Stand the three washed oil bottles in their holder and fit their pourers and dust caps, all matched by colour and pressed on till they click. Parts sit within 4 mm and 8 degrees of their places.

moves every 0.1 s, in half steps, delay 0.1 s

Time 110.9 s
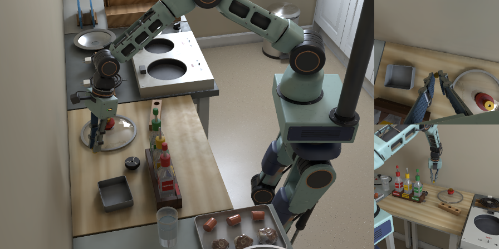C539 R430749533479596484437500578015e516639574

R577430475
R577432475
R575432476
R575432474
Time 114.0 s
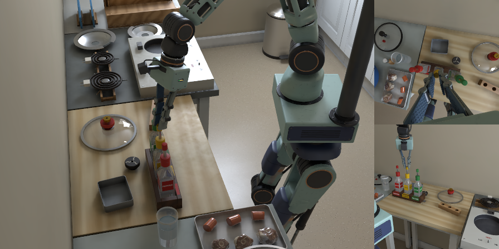C539 R480715516480597484437500578015e560603567

R500510500
R500514502
R500518500
R500522500
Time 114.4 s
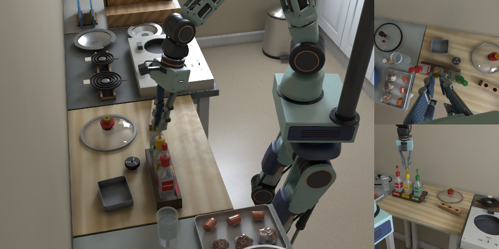C539 R480715516479596483437500578015e560603567

R500526502
R500530502
R498502498500500498500
R500500500502500498500
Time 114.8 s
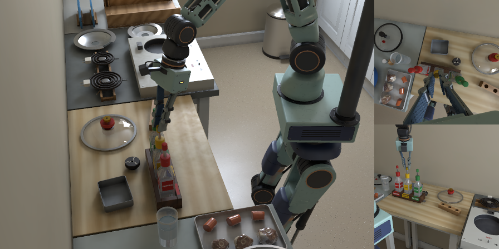C539 R480716516479596483437500578015e560604567

hold
hold
hold
hold
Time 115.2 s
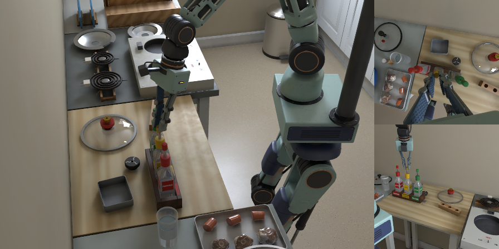C539 R480716516479596483437500578014e560604567

R500498502500500498540
R502498502500500498540
R500500500500500498540
R500500500500500500538
R500500500
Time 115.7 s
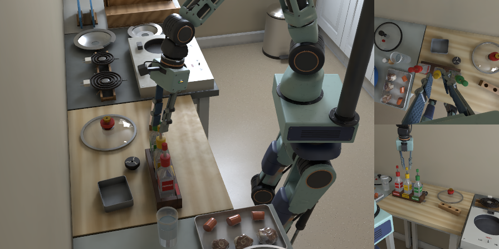C539 R480716516480597483437501578041e559604567

hold
hold
Re501498492
Re505498483
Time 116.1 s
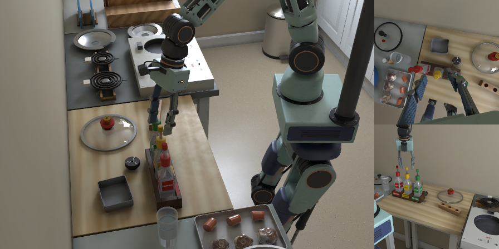C539 R480716516480596483437500578060e560603566

Re507498481
Re507498481
R500492500
R500460500
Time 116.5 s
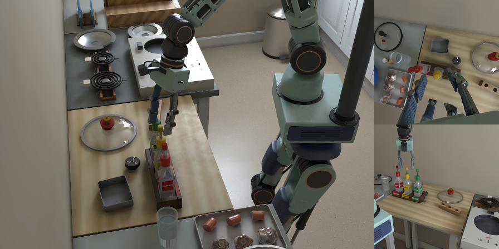C539 R480715516480596483437500578060e562603563

R502428502
R515418506
R531426513
R550446522
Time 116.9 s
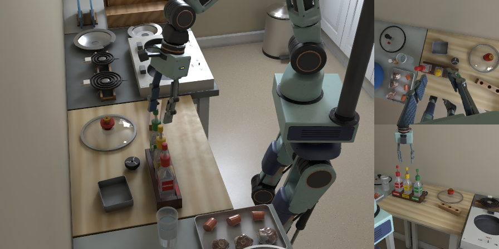C539 R482701517479596483437500578060e573600563

R563464528
R556480523
R541490518
R520496511502500498500
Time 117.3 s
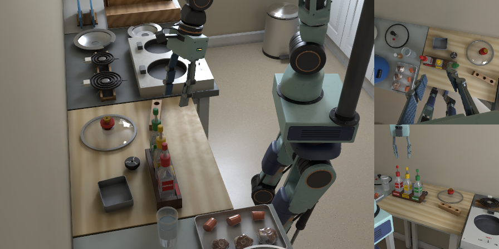C539 R494693522479596483437500578060e589598561

hold
R500502500
hold
hold
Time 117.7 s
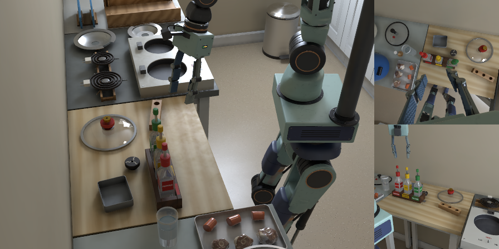C539 R496693523480597483437500578060e589598561

hold
hold
hold
hold
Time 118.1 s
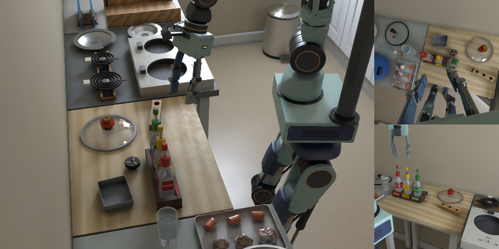C539 R496693523480597484437500578060e589598561

hold
hold
hold
hold
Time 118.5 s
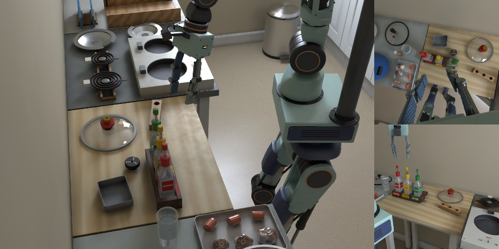C539 R496693523480597484437500578060e589598561

done
